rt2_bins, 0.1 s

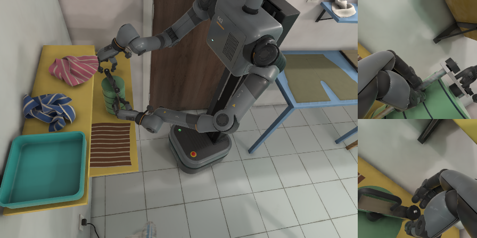R 624 -208 233, 4 -2 -100, 96 -29 5, 34, tips 17 21 124, 26 72 125, 6 72 124, -13 40 66. L 617 -77 148, 2 -100 1, -100 -2 0, 0, tips 17 -41 123, 24 -53 124, 6 -50 124, -13 -54 121. Base. Camera 768 619 1026, -36 -45 -82, -88 45 14

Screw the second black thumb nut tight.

0 128 128 128 129 128 142 163 128 128 128 128 128 128 128 128 128 128 128 128 128 128 128 128 128 128 255 128 128 128 128 128 128 128 128 128 128 128 128 128 128 128
